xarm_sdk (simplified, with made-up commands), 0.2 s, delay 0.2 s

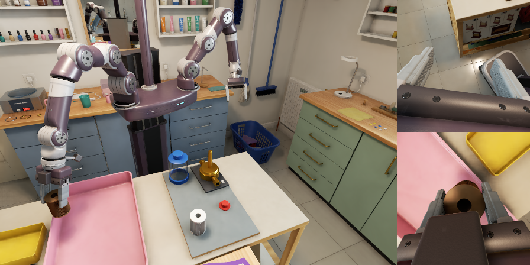R 369 -591 1047, 25 -30 -92, -78 -62 -1, 58. L 237 413 1110, 54 -35 -77, -64 -76 -10, 94. Base. Camera 1068 -531 1654, -66 53 -54, 61 79 1
right.set_servo_cartesian([368.9, -590.9, 1046.9, -179.3, -22.8, -51.9])
right.set_gripper_position(525)
left.set_servo_cartesian([236.6, 413.3, 1110.0, -172.6, -39.3, -44.8])
left.set_gripper_position(850)
base.move(0.0, 0.0, 0.0)

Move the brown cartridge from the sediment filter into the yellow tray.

right.set_servo_cartesian([349.7, -690.7, 1018.8, -180.0, -23.1, -59.3])
right.set_gripper_position(501)
left.set_servo_cartesian([236.6, 413.0, 1110.1, -172.5, -39.3, -44.8])
base.move(-0.1, 0.0, 0.0)
